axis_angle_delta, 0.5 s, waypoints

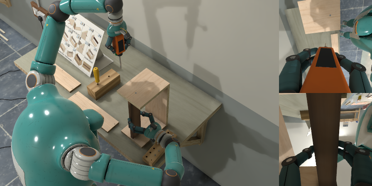R 364 -9 167, -27 96 1, -96 -27 -1, 53, tips 0 -34 145, 12 36 146, -12 36 146. L 375 135 503, 2 1 -100, -99 -11 -2, 35, tips 0 26 145, 12 -26 146, -12 -26 146. Base. Camera -128 -983 1605, 31 58 -76, 87 -50 -3

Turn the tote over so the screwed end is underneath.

right position: -0.1 0.0 -0.2; rotation: 0.49 0.76 0.43 0.4; gripper: 3.9; thumb: 0.0 3.8 -1.5; index: 0.0 -3.2 -1.0; middle: 0.0 -3.2 -1.0
left position: 0.2 0.2 -0.2; rotation: 0.53 0.84 0.13 0.4; gripper: 2.0; thumb: 0.0 -3.7 -1.8; index: 0.0 2.8 -1.0; middle: 0.0 2.9 -1.0
